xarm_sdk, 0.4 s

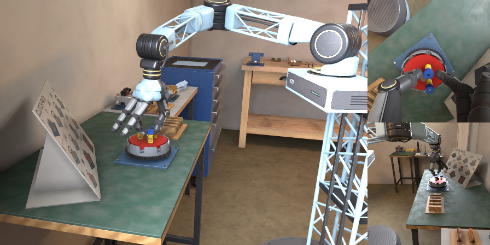R 694 41 968, 2 0 -100, 79 61 2, 30, tips 0 -28 176, 30 124 157, 0 25 178, -30 123 159. Base. Camera 664 1191 1353, -7 -95 -30, -100 6 3
arm.set_servo_cartesian([694.0, 41.5, 967.8, 178.8, 0.6, 127.5])
arm.set_gripper_position(166)
arm.move_thumb(0.0, -27.7, 175.7)
arm.move_index(30.3, 124.4, 157.4)
arm.move_middle(0.0, 25.3, 177.5)
arm.move_ring(-30.3, 122.7, 158.9)
base.move(0.0, 0.0, 0.0)

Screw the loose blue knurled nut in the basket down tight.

arm.set_servo_cartesian([696.0, 43.0, 967.8, 178.8, 0.6, 127.5])
arm.set_gripper_position(167)
arm.move_thumb(0.0, -27.6, 175.6)
arm.move_index(30.3, 124.3, 156.4)
arm.move_middle(0.0, 24.8, 177.4)
arm.move_ring(-30.3, 125.6, 156.1)
